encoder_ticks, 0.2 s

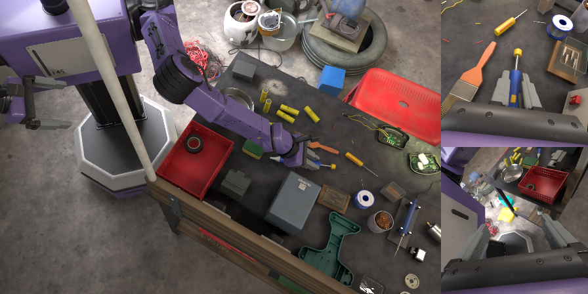R joints 132 66 78 137 129 60 -36, 296 -35 290, -8 76 -64, 99 -3 -16, 94. L joints 112 -4 -44 95 -22 4 -99, 515 625 20, 29 68 -67, 92 -39 0, 21. Torso joints 638. Camera 812 195 1086, -36 14 -92, 26 97 4
3551,2797,2936,3611,3517,2727,1637,94,3328,2007,1544,3125,1797,2090,922,21,638

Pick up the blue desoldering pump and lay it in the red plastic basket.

3551,2797,2936,3610,3517,2727,1637,94,3328,2005,1544,3127,1798,2090,922,0,638
